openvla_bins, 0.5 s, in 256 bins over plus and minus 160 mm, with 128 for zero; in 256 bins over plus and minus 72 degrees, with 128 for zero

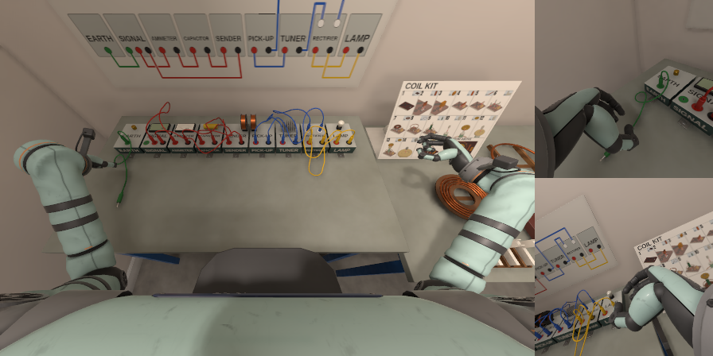R 410 -89 493, -85 -17 49, 42 -78 46, 11, tips 15 23 91, 14 56 91, 5 36 62. L -489 -42 554, 22 7 97, 97 11 -22, 11, tips 15 -23 90, 15 -56 91, 5 -36 63. Base. Head 0 55. Camera 578, 0 -50 -86

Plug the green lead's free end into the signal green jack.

128 128 128 128 128 128 35 128 128 128 128 128 128 128 128 128 126 153 122 100 110 116 34 128 128 128 128 128 128 128 128 128 128 128 128 128 128
